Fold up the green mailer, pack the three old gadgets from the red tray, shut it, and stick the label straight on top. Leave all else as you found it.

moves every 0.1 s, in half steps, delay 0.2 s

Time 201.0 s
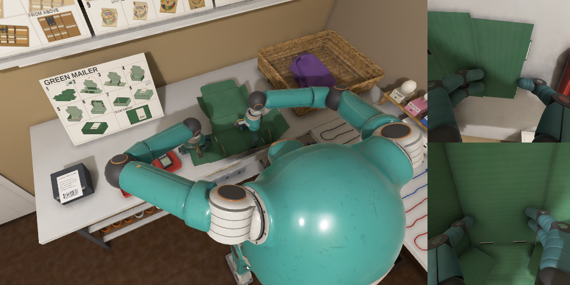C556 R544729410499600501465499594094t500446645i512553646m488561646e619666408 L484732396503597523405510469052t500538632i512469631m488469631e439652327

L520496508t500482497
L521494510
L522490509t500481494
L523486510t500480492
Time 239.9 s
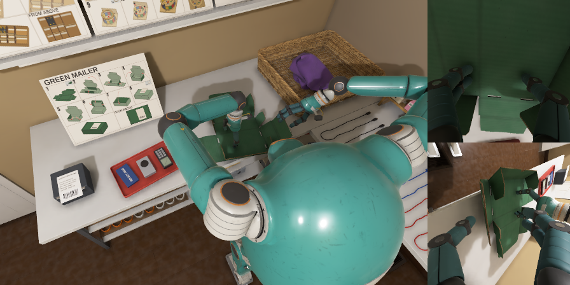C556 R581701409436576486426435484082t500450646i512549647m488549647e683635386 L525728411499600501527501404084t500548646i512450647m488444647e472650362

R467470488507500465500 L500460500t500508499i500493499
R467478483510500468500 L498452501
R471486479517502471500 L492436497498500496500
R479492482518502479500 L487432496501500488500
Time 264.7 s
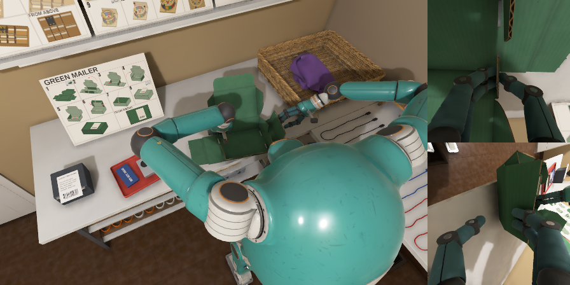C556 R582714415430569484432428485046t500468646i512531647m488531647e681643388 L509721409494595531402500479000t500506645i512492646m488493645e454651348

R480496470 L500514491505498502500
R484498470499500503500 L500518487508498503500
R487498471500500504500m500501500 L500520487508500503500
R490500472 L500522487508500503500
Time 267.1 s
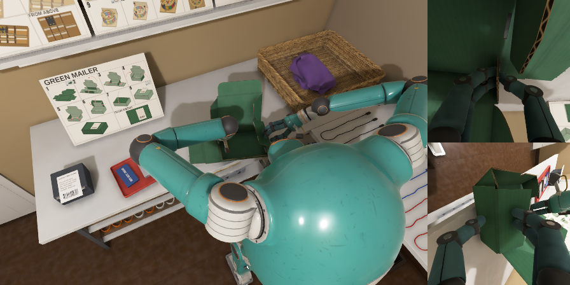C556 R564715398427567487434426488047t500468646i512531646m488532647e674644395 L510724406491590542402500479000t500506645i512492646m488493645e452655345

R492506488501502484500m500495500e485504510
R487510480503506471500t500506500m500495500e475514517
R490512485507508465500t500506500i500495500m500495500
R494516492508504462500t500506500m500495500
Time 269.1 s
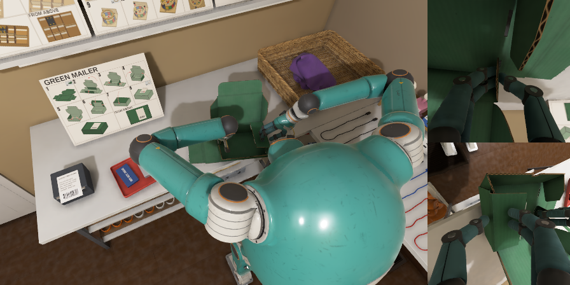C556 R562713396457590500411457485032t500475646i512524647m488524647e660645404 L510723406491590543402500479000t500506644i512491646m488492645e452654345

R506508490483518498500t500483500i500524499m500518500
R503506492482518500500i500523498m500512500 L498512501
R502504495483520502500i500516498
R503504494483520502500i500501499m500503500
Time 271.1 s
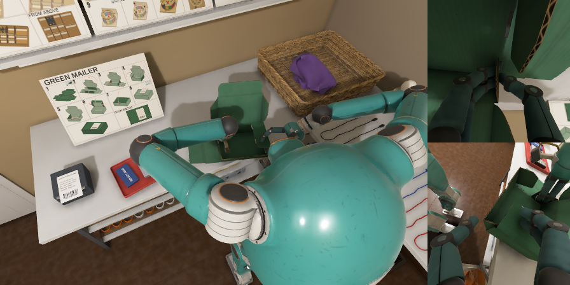C556 R562714383426565483446457572073t500455646i512544647m488547647e676652390 L510724406491590543402501479000t500506644i512491646m488493645e453655344

R495510494499518516500
R495508496499512507500m500490500 Lt500478487i500521489
Rm500490499
R500504500497500499500m500489499
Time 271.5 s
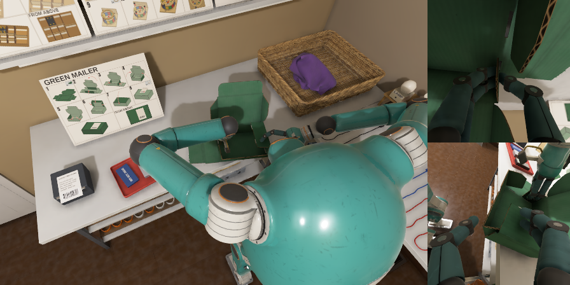C556 R561715382418556492460452578072t500455646i512544647m488546647e680658385 L510724406491590543402501479000t500506644i512491646m488493645e453655344

hold
hold
R500508509506492499500t500503500i500496500
R497510520514484497500t500509499i500490500m500493500
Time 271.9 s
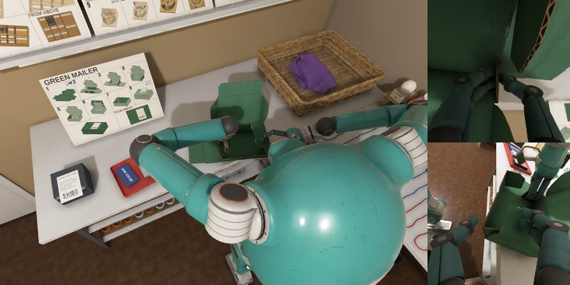C556 R560715382417556493461452579072t500455646i512544647m488544646e680660383 L510724406491590543402501479000t500506644i512491646m488493645e453655344

R496510522513482495500t500505500i500495500
R496512522508486494500t500505500i500495500m500495501
R495512516499494489500t500499500i500496500m500495501
R496512509490500485500e480494522
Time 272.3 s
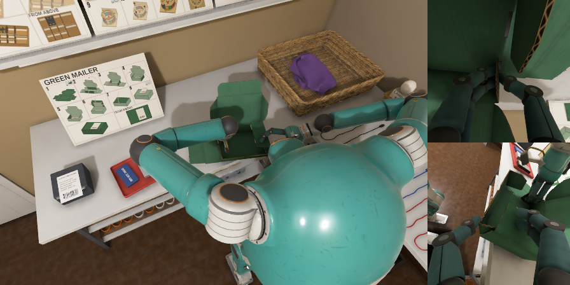C556 R560715385419557489453446570062t500460646i512538647m488540646e678655388 L510724406491590543402500478000t500506644i512491646m488493645e453655344

R497514506487504480500t500507499i500496499m500494500e479498520
R497518508486506478500t500509499i500497499e478504518
R500520509491506482500t500510499i500496499m500492500e484506513
Rt500509498i500496499m500490500
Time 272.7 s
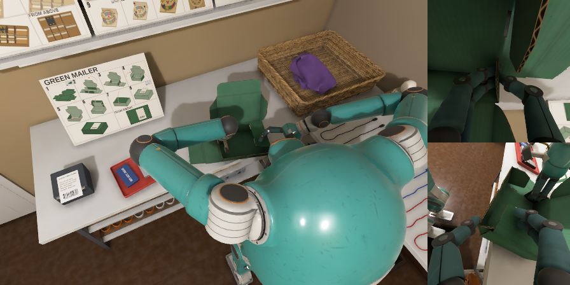C556 R559715386424564487449453571060t500460646i512533646m488541646e675653392 L510724406491590543402500478000t500506644i512491646m488493645e453655344

R503514505495500494500t500509499i500494500m500488500
Rt500510499i500495500m500487500
Rt500511498i500495499m500485499
Rt500512498i500495499m500484499
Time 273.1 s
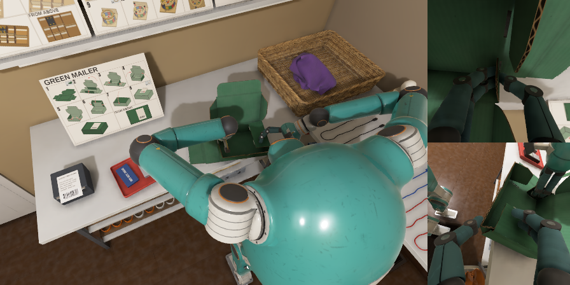C556 R559716387426566487448456573052t500466645i512528646m488542646e673653393 L510724406491590543402500478000t500506644i512491646m488493645e453655345

Rt500509499i500498500m500485500
Rt500506499i500502501m500487500
Rt500504499i500504501m500489500
Rt500502499i500505501m500490500
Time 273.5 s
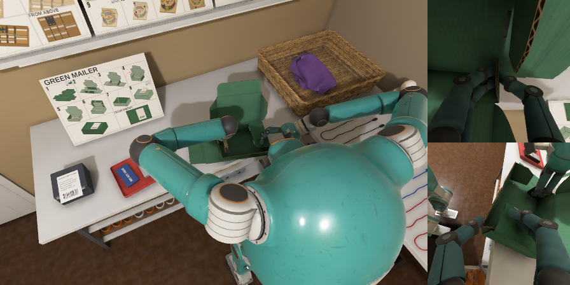C556 R560716386426566487448456573049t500467645i512525645m488542646e673653393 L510724406491590543402500478000t500506644i512491646m488493645e453655345

R501512506500502500500t500501499
R506510503508506512500t500501500i500503500m500491500
R512506501516510521500
R512502498521510523500t500504500m500492500
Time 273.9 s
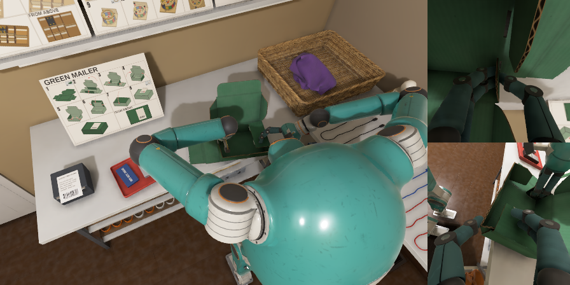C556 R559716387424565489450453573053t500465645i512529646m488541646e674653393 L510724406491590543402501478000t500506644i512491646m488493645e453655345

R510498497522512525500t500502500
R508498498522514525500
R509498500517514520500
R507500505511510512500
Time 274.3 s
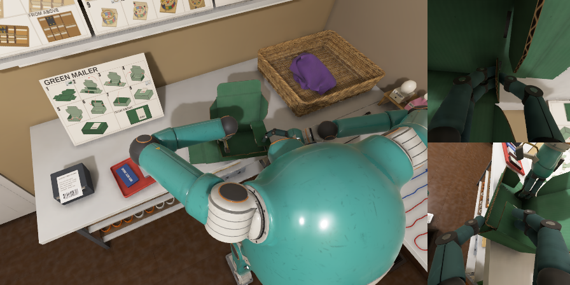C556 R561716387413549505466435568049t500467645i512530646m488535647e682663380 L510724406491590543402501478000t500506644i512491646m488493645e452655345

R502500508505506506500
R498502510502504504500
R497502508
R498502505501502502500 Li500522488
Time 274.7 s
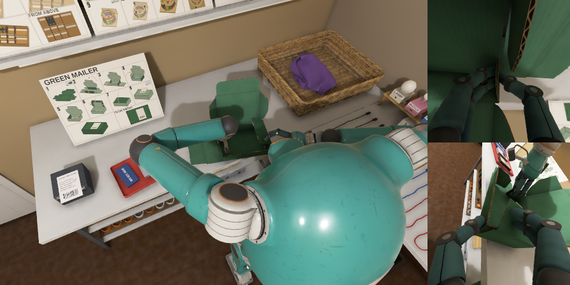C556 R562715388410541514477427565048t500467645i512530646m488533646e686671368 L510724406491590543402500478000t500506644i512491646m488493645e452655345

hold
R499502503500500500500
hold
hold
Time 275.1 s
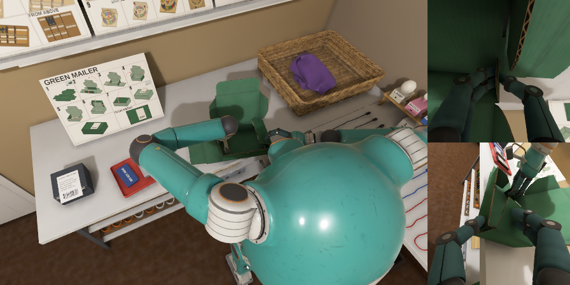C556 R562715388409540515478427565048t500467645i512530646m488533646e686673367 L510724406491590543402500478000t500506644i512491646m488493645e453655345

R500502500
R498504501500498500500
R498504505500492500500 L502512499502500499500
R498504510499490498500 L501514497504500500500
R497504511497492495500 L501514497505502502500
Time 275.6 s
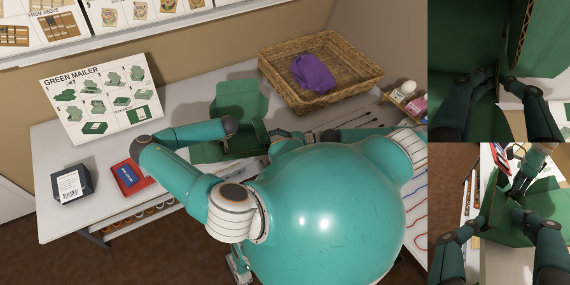C556 R562715389409540513477427564048t500467645i512530646m488533646e686672368 L510724406491590544402501478000t500506644i512491646m488493645e453655345

R493502508493492490500 L501514497
R490502507489490483500 L501514497500500500500
R488504508484486479500
R486504507481486476500e448422588
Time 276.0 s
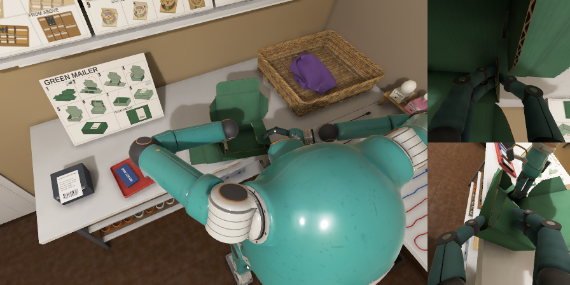C556 R561716390411545506469430565048t500467645i512530646m488534646e684665377 L510724406490588547402501478000t500506644i512491646m488493645e452656344

R487504509479488473500e442424580
R488506506478488471500e438428571 L500512500498502501500
R489508506480490470500e438438559
R491508505480494470500 L500510500
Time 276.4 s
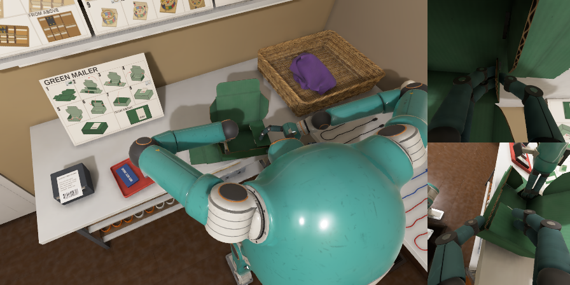C556 R559717391421560491452447569049t500467645i512530646m488534646e674650394 L510724406490587548402501478000t500506644i512491646m488493645e452656343

R495508503483498475500
R498504501491500487500
hold
Rm500499500
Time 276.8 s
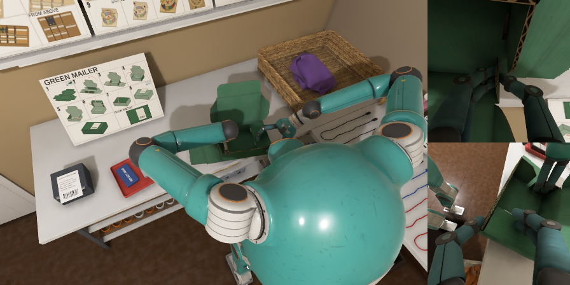C556 R558718391434572481441465573049t500466645i512530646m488534646e663640403 L510725406490587548402501478000t500506644i512491646m488493645e452656343

hold
R500502500500496496500t500499500i500501501m500499500
R503502501501488488500t500496500i500505501m500502500
R504500500502484483500t500492500i500509500m500506500
R506500499505482479500t500492500i500510500m500506500
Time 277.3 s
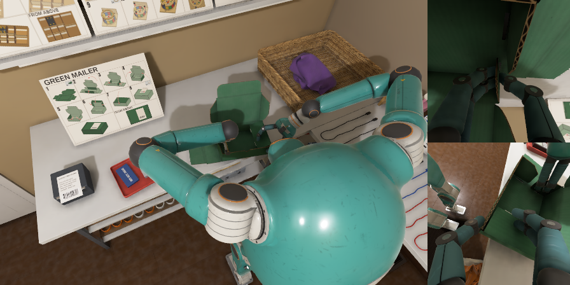C556 R559718391435574480439467572049t500467645i512530646m488535646e662640403 L510725406490587548402501478000t500506644i512491646m488493645e452656343

R507500501509482478500t500494500m500506500
R505500502510484479500t500496500 Li500523487m500517492
R504500503512482480500t500499500
R504502503513482482500
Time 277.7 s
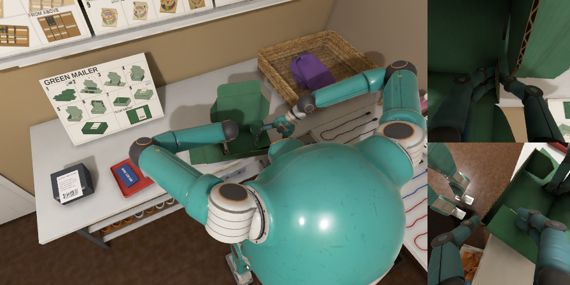C556 R561718391449583476426473562065t500458646i512540647m488541646e657637406 L510725406490587548402501478000t500506644i512491646m488493645e452656343

R502502504511484486500
hold
R501502502501498497500
Rm500498501
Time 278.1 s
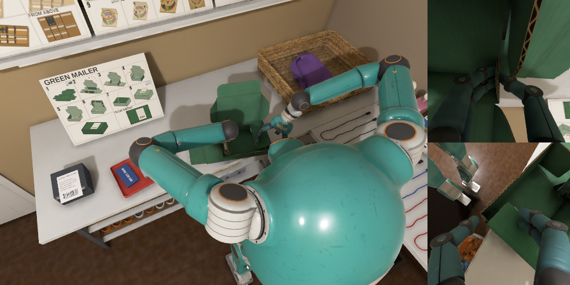C556 R562718392463591479416478550069t500457646i512541647m488544646e651634409 L510725406490587548402501478000t500506644i512491646m488493645e452656343

R500502500
R498502501504498498500t500508500i500492500m500492500
R499502503511490494500t500512500i500488500m500500499
R498502505517484493500t500512500i500488500m500501500
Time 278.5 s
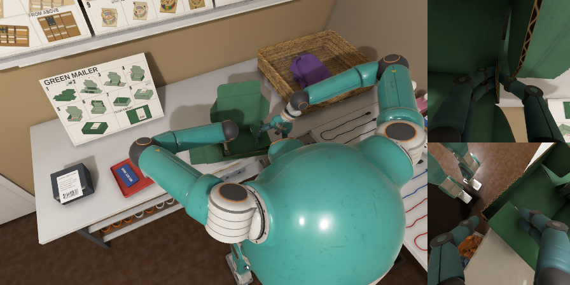C556 R562718392465591479415478549069t500457645i512541647m488544647e650634409 L510725406490587548402501478000t500506644i512491646m488493645e452656343

R497502508520480494500t500501500i500500499m500498500
R496502509518480495500t500501499i500501499m500494500e479488507
R497502508519478497500e480488506
R497502508520476499500
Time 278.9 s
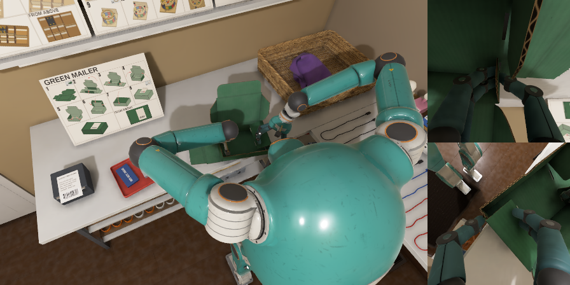C556 R562719393470594486410476536053t500467646i512531647m488544647e647632411 L510725406490587548402501478000t500506644i512491646m488493645e452656343

R497504508518474500500
R497504513518474500500
R498504514519474502500
R498504514517472502500
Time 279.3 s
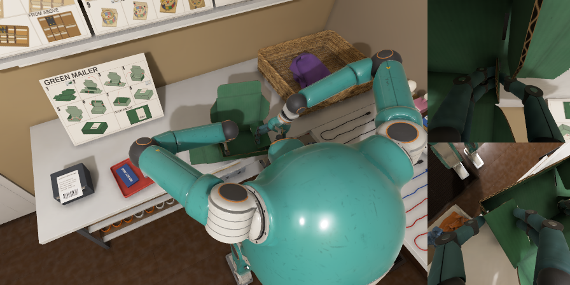C556 R561719395472596496405473513051t500467645i512533646m488538646e643630412 L510725406490587548402501478000t500506644i512491646m488493645e452656343

R499504516515472503500
R500504513513478503500
R499504507507490501500
R499502503
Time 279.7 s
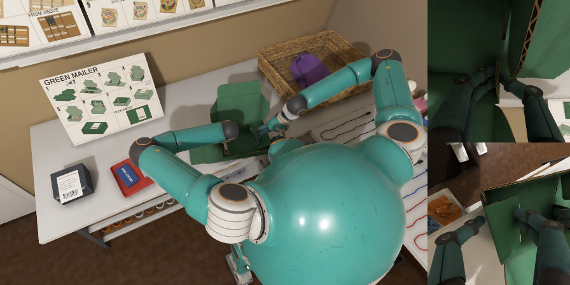C556 R561719398470595501405470492051t500467645i512534646m488538646e643630412 L510725406490587548402501478000t500506644i512491646m488493645e452656343

hold
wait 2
R501502502
R501504502
hold
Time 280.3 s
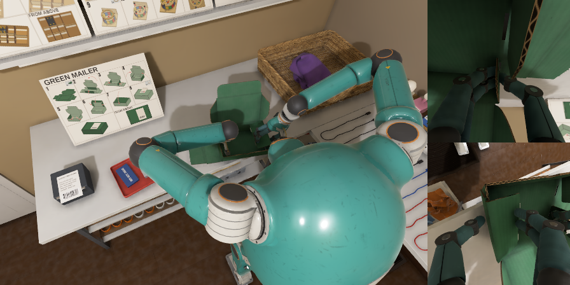C556 R561720399469595503406470487052t500467645i512534646m488538646e644630412 L510725406490587548402501478000t500506644i512491646m488493645e452656343

hold
hold
hold
hold
hold
Lt500479488i500524486m500516493
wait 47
Li500525485
hold
hold
R502500504496506502500
R504498503491514505500
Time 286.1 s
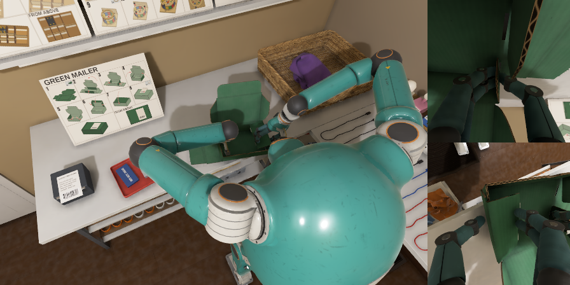C556 R561720399469595503406470487052t500467645i512534646m488538646e644630412 L510725406490587548402501478000t500506644i512491646m488493645e452656343

R506494503488520508500t500504500i500494500m500496500
R506494503488522508500
R508494498489520513500
R511492490487516523500
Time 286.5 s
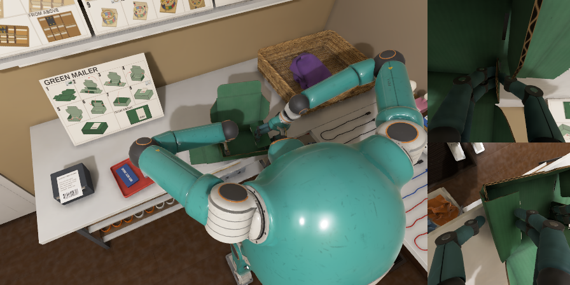C556 R562719399466594500406466497050t500468645i512534646m488537646e647631411 L510725406490587548402501478000t500506644i512491646m488493645e452656343

R514490484487514527500t500497501i500500501m500496500
R514488479490514523500
R512492476490514519500
R511494474489512517500m500499500
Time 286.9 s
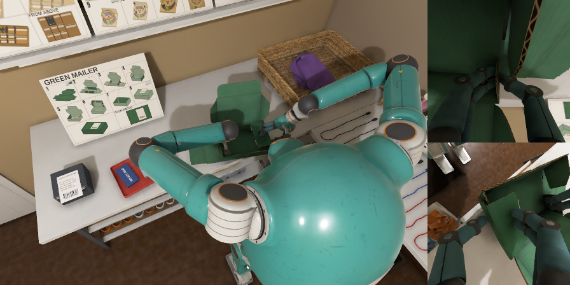C556 R563717397453588497412454513044t500471645i512529646m488534646e657632406 L510725406490587548402501478000t500506644i512492646m488493645e452656343

R507496474487512514500
R504500473483514511500
R501500479482516509500
R500500487484516508500
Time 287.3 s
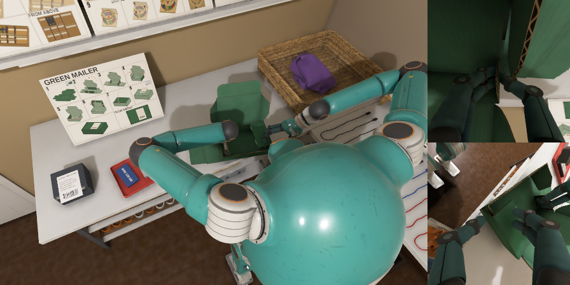C556 R565715390441580494422445528046t500468646i512531647m488531647e667636400 L510725406490587548402501478000t500506644i512492646m488493645e452656343

R498502492486514507500
R497502495488512508500
R497504495488516511500
R495504494486522516500
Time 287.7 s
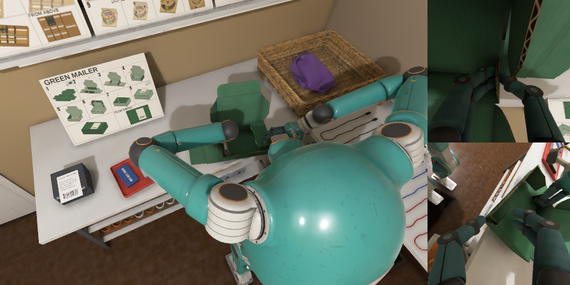C556 R565715387436576492428444542046t500468646i512531647m488531647e670638399 L510725406490587548402501478000t500506644i512492646m488493645e452656343

R494506497487524518500
R494506501490524519500
R494504505494522519500
R495504512498518519500
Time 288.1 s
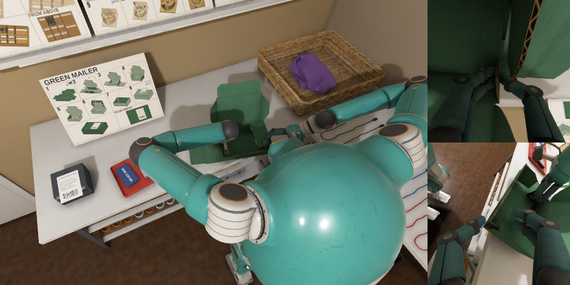C556 R564715386427568495442442558046t500468646i512531647m488531647e674645394 L510725406490587548402501478000t500506644i512492646m488493645e452656343

R495506516502512517500
R495504516502508512500
R497504515502504508500
R497504513505500504500
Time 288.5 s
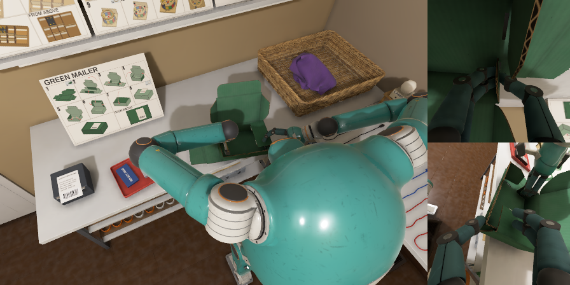C556 R562716388418557504460437566047t500467646i512531647m488531647e680657385 L510724406490587548402501478000t500506644i512492646m488493645e452656343

R497502508
Rt500501499
R499500503
Rt500502499
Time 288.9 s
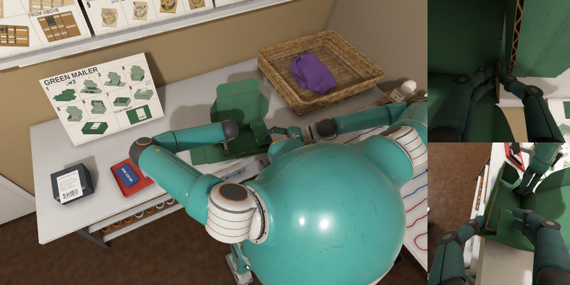C556 R561716390416554506462434565047t500467646i512531647m488531647e680657385 L510724406490587548402501478000t500506644i512492646m488493645e452656343

Rt500502500
hold
R503500501502500508500t500502500
R509498500506502520500
R512496498507504521500
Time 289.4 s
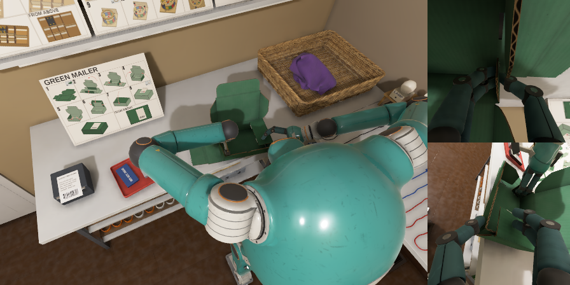C556 R561716390415552506463433565046t500468645i512531647m488531647e681658384 L510724406490587548402501478000t500506644i512492646m488493645e452656343

R511496499504506521500
R507498501502502517500
R506500503505498513500
R503500505510496511500t500500501
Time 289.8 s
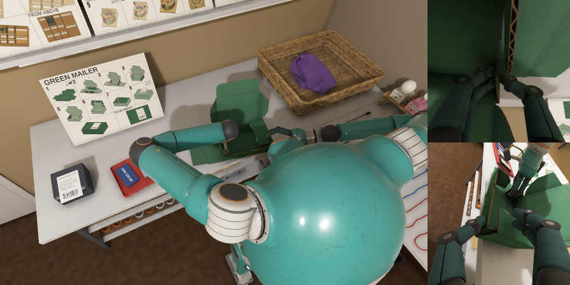C556 R563715390409540510475427564046t500468645i512531647m488531647e685663376 L510724406490587548402501478000t500506644i512492646m488493645e452656343

R500502504513496507500
R499502507512498505500
R497502508508500503500
R497502508505500502500t500500499
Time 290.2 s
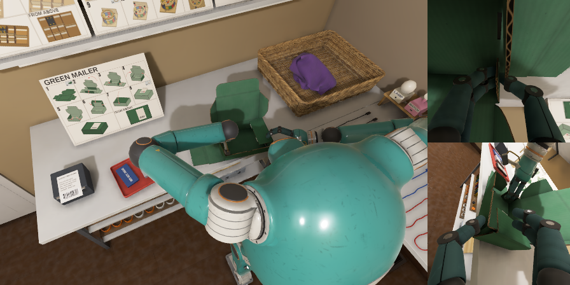C556 R564715391406532510479421557046t500468646i512531647m488531647e686666372 L510724406490587548402501478000t500506644i512492646m488493645e452656343

hold
hold
hold
R500500500497500499500
R496500502488504490500t500501500
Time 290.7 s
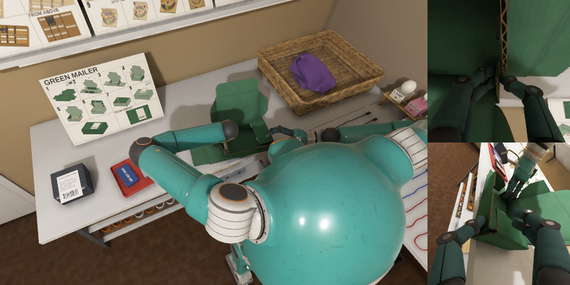C556 R563715392405531511480419555047t500468645i512531647m488531647e686667371 L510724406490587548402501478000t500506644i512492646m488493645e452656343

R491498505477506482500
R491498505476504481500
R491498505480504483500
R493500504484504486500
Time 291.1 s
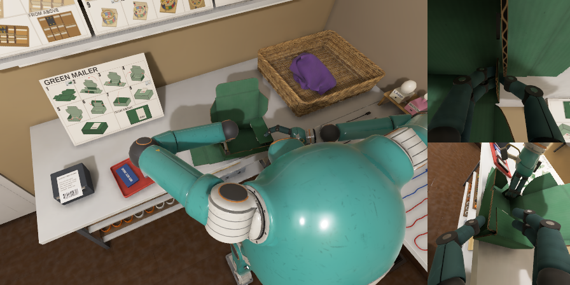C556 R562715392409540509475427564046t500468645i512531647m488531647e685664376 L510724406490587548402501478000t500506644i512492646m488493645e452656343

R493500504484502486500
R494500505483502484500e476462544
R492500506483504484500e475462542
R492502506483504484500
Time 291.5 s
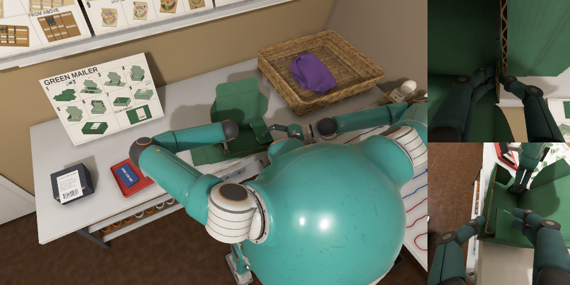C556 R561715393414552506468440573046t500468645i512531647m488531647e681657384 L510724406490587548402501478000t500506644i512492646m488493645e452656343

R492500506485504483500
R493502504485502483500 L502510499
R493502504487500484500
R494502505489500483500
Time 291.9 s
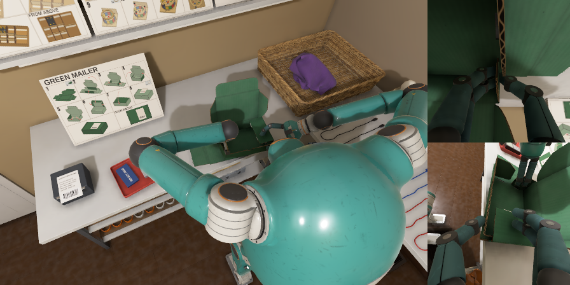C556 R560716394422563501464453581046t500468645i512531647m488531647e675650392 L510724406490587548402501478000t500506644i512492646m488493645e452656343

R495504507490500480500
R493508508498498479500
R493512508510494477500
R497514506519490476500
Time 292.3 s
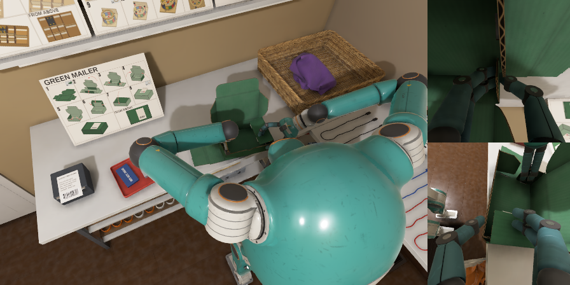C556 R559716395431573496458465584046t500468645i512531647m488531646e669644399 L510725406490587548402501478000t500506644i512492646m488493645e452656343

R498512505523488479500t500502500
R500510504518490482500
R500510504511492486500m500499500
R499506503504496491500
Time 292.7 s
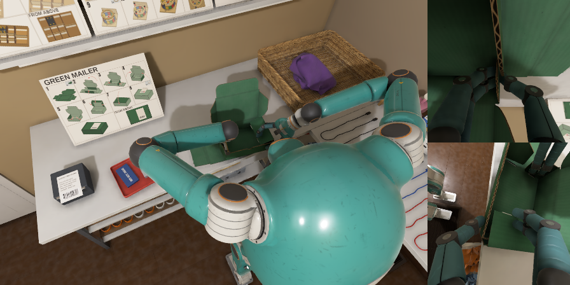C556 R559719396444583503446461575047t500468645i512531647m488532647e662644403 L510725406490587548402501478000t500506644i512492646m488493645e452656343

Rm500498500
hold
Rt500501500 Lt500479489m500515494
R501502502497498499500t500496500i500504499m500502500
R503502501493494495500t500493500i500506499m500505500e487478509
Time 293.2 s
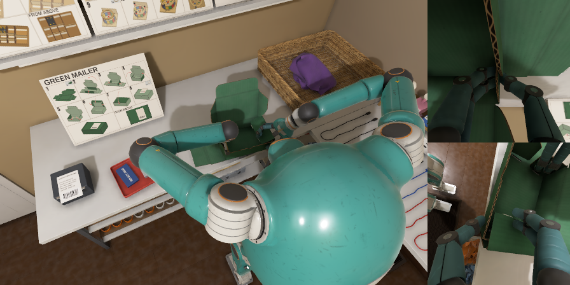C556 R560720396448586505442461572046t500468645i512531647m488532647e659644405 L510725406490587548402501478000t500506644i512492646m488493645e452656343

R508502503489488488500t500492500m500506500
R511500503491486487500t500496500i500503500m500505500
R512498505494484489500t500499500
R513498504499476489500
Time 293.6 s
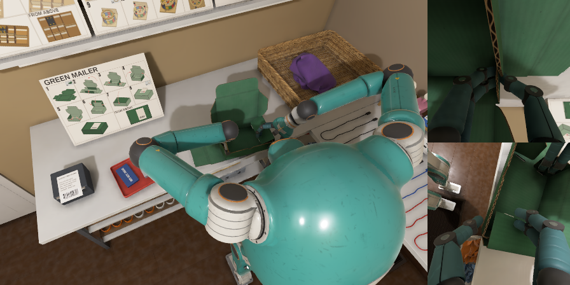C556 R561720396453588497436468570058t500462646i512536646m488537647e656638407 L510725406490587548402501478000t500506645i512492646m488493645e452656343

R513500503503470489500
R512500501505466488500m500498500
R512500501505464488500m500496500
R508500503506464490500
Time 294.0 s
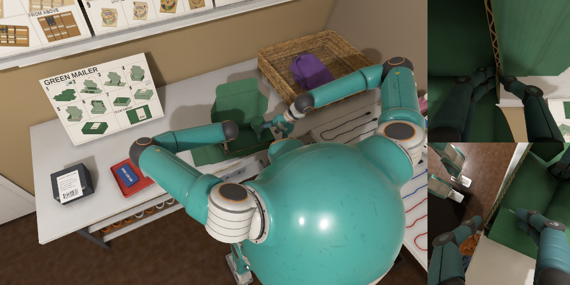C556 R564720397460591491423473558061t500461646i512537646m488541647e654634408 L510725406490587548402501478000t500506645i512492646m488493645e452656343

R505502506509466491500m500495500
R502502512506478495500m500494500
R498502514503490496500m500494500
R497502520499500498500
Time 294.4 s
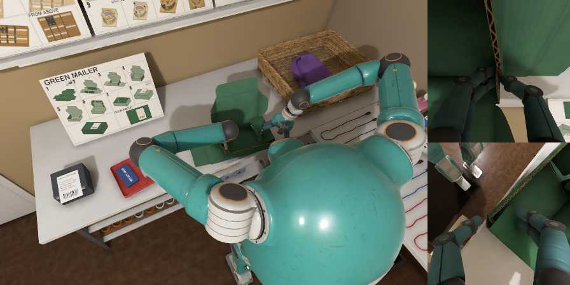C556 R566720397470595487409476534060t500461645i512537646m488540647e650632410 L510725406490587548402501478000t500506645i512492646m488493645e452656343

R495502521498506501500m500495500
R493502522496512502500
R492502520496514502500
R496502513
